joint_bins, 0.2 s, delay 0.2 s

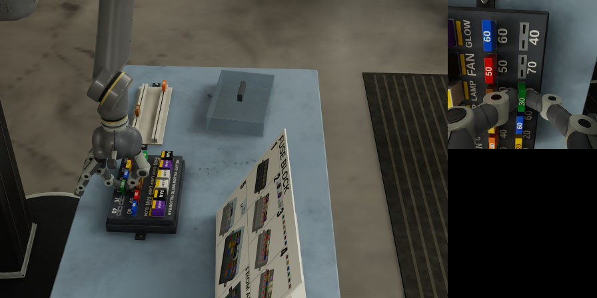R joints 22 65 -34 106 58 38 73, 376 -389 916, 0 0 -100, -100 9 0, 3, tips 0 -15 175, 30 99 175, 0 11 177, -30 95 176. Torso joints 996. Camera 574 -1607 2027, 3 77 -64, 100 -4 0

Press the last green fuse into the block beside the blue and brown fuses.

126 123 125 132 124 130 129 11 128 128 128 128 128 128 128 128 128 128 128 128 128
